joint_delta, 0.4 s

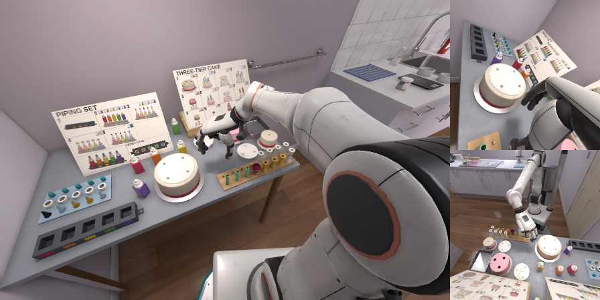R joints -5 -3 117 24 64 -102, 506 168 951, 2 1 -100, 39 92 2, 81, tips 21 15 177, 34 118 178, 9 117 178, -14 57 94, -31 55 85. Torso joints 392. Base. Camera 21 153 1460, 70 -3 -72, -5 -100 0

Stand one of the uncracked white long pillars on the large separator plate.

R633539462469582395469t500515500i500481500m500482500r500500500l500500500 B500500500
